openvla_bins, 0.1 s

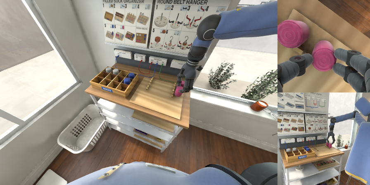R 300 -38 653, 1 68 73, 14 73 -67, 38, tips 0 -32 177, 15 28 178, -15 29 178. Camera 547, -1 -68 -73

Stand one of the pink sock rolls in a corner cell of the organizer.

124 119 120 128 125 126 38 128 128 128 128 128 128 128 128 128
